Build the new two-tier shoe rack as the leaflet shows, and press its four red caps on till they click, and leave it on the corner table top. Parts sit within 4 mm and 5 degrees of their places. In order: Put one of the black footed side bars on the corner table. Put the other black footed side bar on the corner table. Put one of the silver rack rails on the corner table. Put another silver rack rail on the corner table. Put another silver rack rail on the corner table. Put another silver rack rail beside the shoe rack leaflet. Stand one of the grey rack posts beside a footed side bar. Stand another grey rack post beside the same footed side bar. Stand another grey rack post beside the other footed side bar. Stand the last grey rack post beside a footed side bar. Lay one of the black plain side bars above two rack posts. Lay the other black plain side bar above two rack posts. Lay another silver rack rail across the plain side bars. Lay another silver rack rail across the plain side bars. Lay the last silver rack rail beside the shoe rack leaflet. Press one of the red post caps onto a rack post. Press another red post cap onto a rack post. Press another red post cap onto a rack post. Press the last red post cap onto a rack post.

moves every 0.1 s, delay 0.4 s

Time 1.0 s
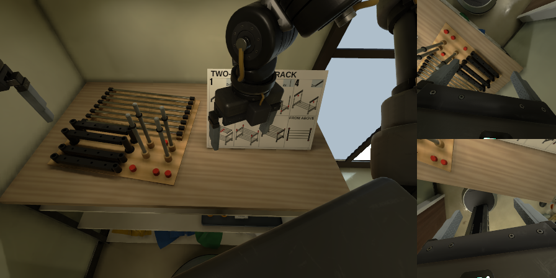C551 R519579315500600500592500538110e574506342 L410564309500600500408500462110e381488254 E478551

hold
E510500
E535498
E567497
E596495
E608495
E600495
E574497
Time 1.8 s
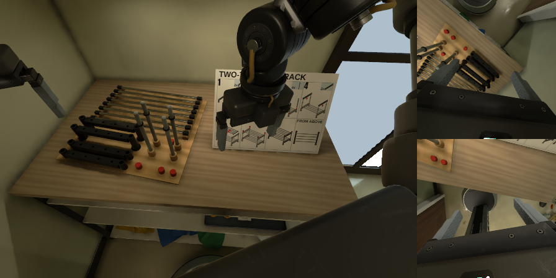C551 R528579312500600500596500527110e587506333 L419564319500600500404500473110e385489267 E485551

hold
hold
hold
hold
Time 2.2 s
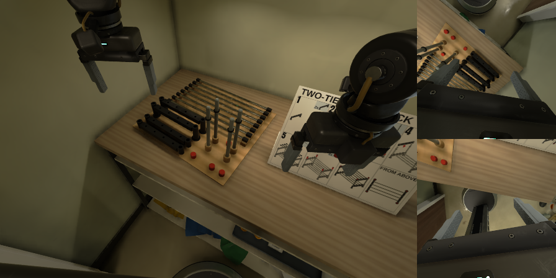C550 R557580295500600500599500488110e619506292 L460564344500600500401500512110e408489309 E507550

hold
hold
hold
R500498500 L500498500
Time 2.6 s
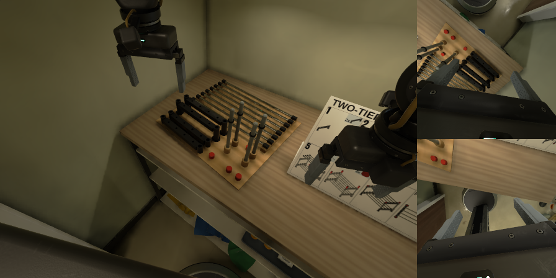C550 R564580289500600500598500478110e625506280 L471564347500600500402500522110e416489318 E513549

R500492500e500492500 L500492500e500492500
R500484500e500484500 L500484500e500483500
R500477499e500477499 L500477499e500478500
R500473499e500475498 L500472499e501476498
R500473500e500476498 L500473499e501476498
R500478500e500479500 L500478500e500479500
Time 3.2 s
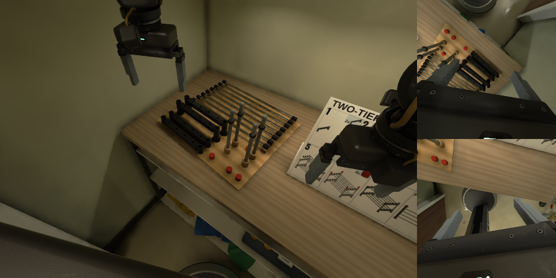C550 R563579289500600500598500478110e625507280 L471564347500600500402500522110e416490317 E513549

R500480500e500480501 L500480500e500480500
R500480500e500480500 L500480501e500479500
R500480500e500479501 L500480500e500479500
R500485499e500482503 L500485499e499482503
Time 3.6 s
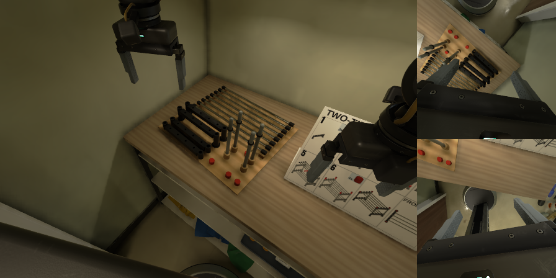C550 R564578289500600500598500478110e625505280 L471562347500600500402500522110e416488317 E513549

Re500490503 L500492499e499489503
hold
R500500501 L500501501
L500500501
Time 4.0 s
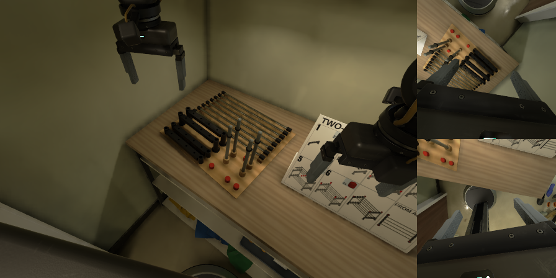C550 R564579289500600500598500478110e625506280 L471563347500600500402500522110e416489317 E513549

hold
hold
B500500498
B500500490
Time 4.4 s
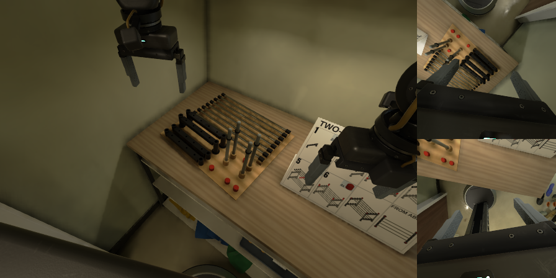C550 R564580289500600500598500478110e625506280 L471564347500600500402500522110e416489318 E513549

B500500477
Re500497497 B500500464
L503499499 B500500453
R503500498e500494495 L503499499 B500500444
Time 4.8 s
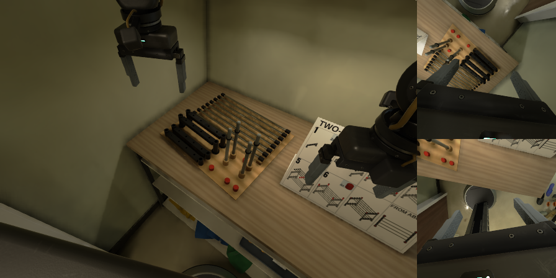C550 R564580289500600500598500478110e625506280 L471564347500600500402500522110e416489318 E513549

Re501494495 B500500436
L501500500 B500500429
B500500425
Re500496497 B500500424
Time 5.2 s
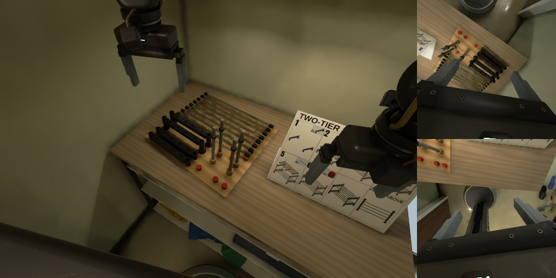C550 R564579289500600500598500478110e624505282 L471564347500600500402500522110e414489316 E513549

B500500424
L500499499 B500500425
B500500430
B500500436
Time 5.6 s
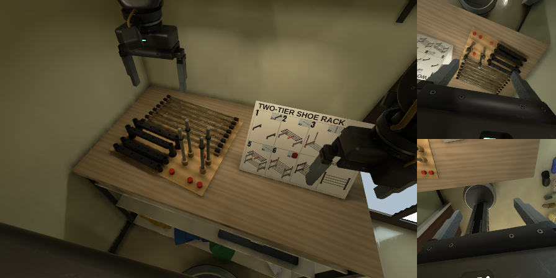C550 R564580289500600500598500478110e625503278 L471564347500600500402500522110e416489318 E513549

B500500446
Re500504503 B500500456
L498500500 B500500466
Re500505504 L498500500 B500500478
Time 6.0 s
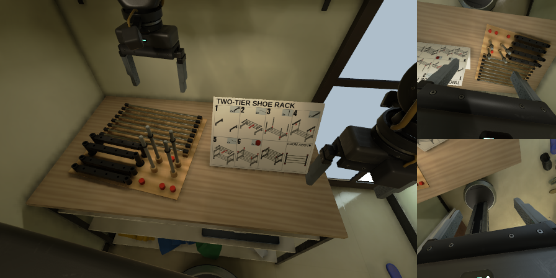C550 R564580289499600500598501478110e624503278 L471564347500600500402500522110e416489318 E513549

R498500501 B500500490
Re499507506 L497500499
hold
hold
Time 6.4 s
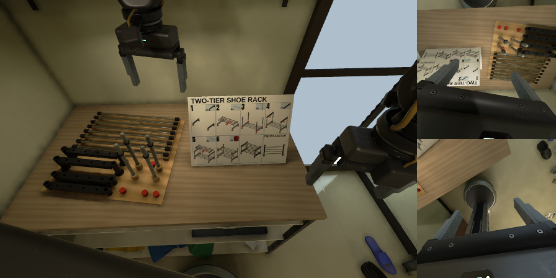C550 R564580289499600500598501478110e624504279 L471564347500600500402500522110e415489317 E513549

hold
L501500500
L501500500
hold
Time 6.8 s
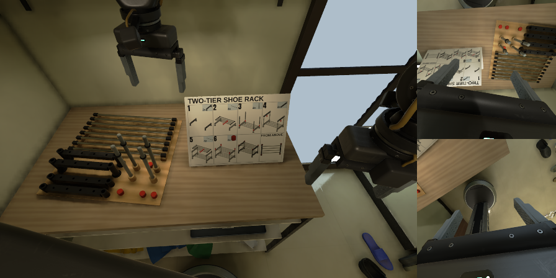C550 R564580289500600500598500478110e625506280 L471564347500600500402500522110e416489317 E513549

hold
R505500500500503500500e505498493 L500505507501503497460e494502500
R513500499500506500500e511495485 L501511514501507493460e487508503
R523500499500511500500e517493475 L501516521502510489460
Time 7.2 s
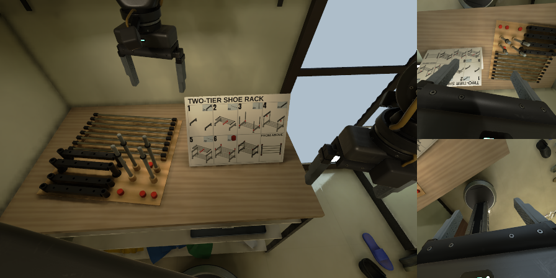C550 R563580289500600500598500478110e625506280 L471564347500600500402500522110e416489318 E513549

R530500500500515500500e521491467 L501518525502512487460
R534500500500517500500e522492462 L500520527502513486460
R536499499500518500500e520493462 L501520527503513486460
R536499499500518500500e518494463 L501520526503513486500
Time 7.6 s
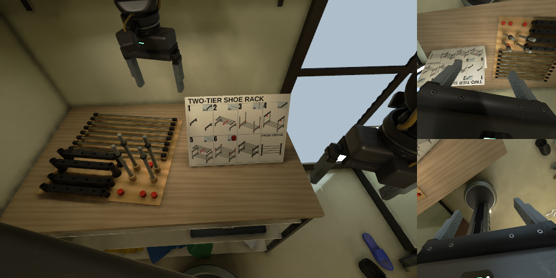C550 R567580289500600500596500473110e627505277 L471567351507600501404506528091e414491318 E513549

R536499499500518500500e514494465 L502520525503513486500
R536500499500518499500e512496467 L502521524503513486500
R536500499500518499500e510496469 L503522524503513486500
R535500499500517499500e508496471 L503521523503513486500
